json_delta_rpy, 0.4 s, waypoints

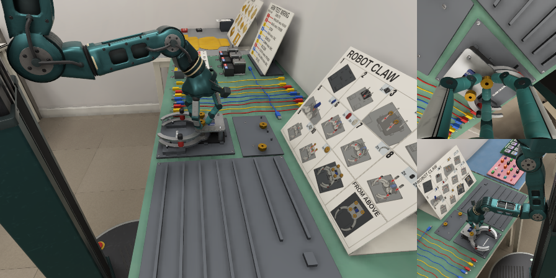R 328 -48 69, 0 0 -100, -96 29 0, 22, tips 0 -19 151, 17 10 152, -16 9 152. Base. Camera 17 -581 446, 43 69 -58, 84 -54 -2

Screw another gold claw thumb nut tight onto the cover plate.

{"arm": {"position": {"x": 0.1, "y": 0.1, "z": 1.2}, "rotation": {"roll": 0.1, "pitch": 0.1, "yaw": -27.9}, "grip": 0.03, "thumb": {"thumb_x": 0.0, "thumb_y": 17.1, "thumb_z": -8.3}, "index": {"index_x": -21.1, "index_y": -12.6, "index_z": -13.4}, "middle": {"middle_x": 21.7, "middle_y": -12.4, "middle_z": -13.4}}}
